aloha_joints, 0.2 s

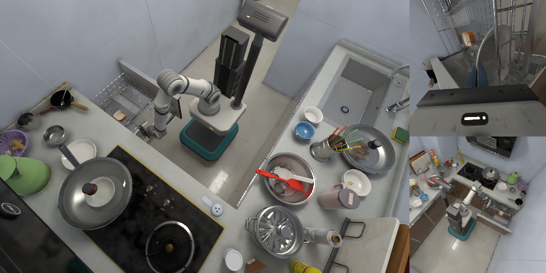R joints 13 36 128 -100 50 83, 483 -268 700, 13 -80 -58, 13 60 -79, 3. Torso joints 304. Base. Camera 692 386 1857, -34 -21 -92, -60 80 3
[0.223, 0.628, 2.232, -1.739, 0.869, 1.451, 0.03, 0.304, 0.000, 0.000, 0.000]

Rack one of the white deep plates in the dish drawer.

[0.229, 0.633, 2.228, -1.746, 0.864, 1.452, 0.15, 0.304, 0.000, 0.000, 0.000]
